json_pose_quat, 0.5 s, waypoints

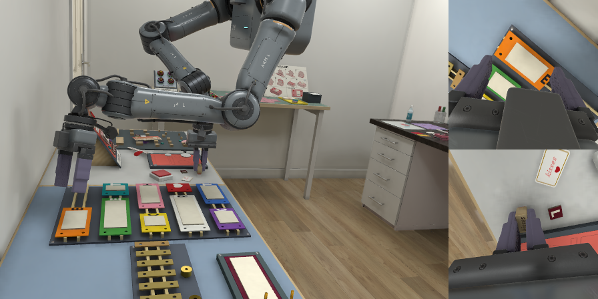R 191 24 844, 0 0 -100, 100 -5 0, 15. L 567 390 927, 13 30 -95, 45 -87 -21, 94. Base. Camera 475 1273 1276, -27 -92 -27, -96 25 10
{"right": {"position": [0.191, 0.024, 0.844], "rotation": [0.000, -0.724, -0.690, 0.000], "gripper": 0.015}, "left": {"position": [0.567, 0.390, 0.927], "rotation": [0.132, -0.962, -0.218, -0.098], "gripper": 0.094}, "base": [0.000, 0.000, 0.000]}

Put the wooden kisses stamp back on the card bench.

{"right": {"rotation": [0.000, -0.725, -0.689, 0.000], "gripper": 0.049}, "left": {"position": [0.566, 0.390, 0.927]}}
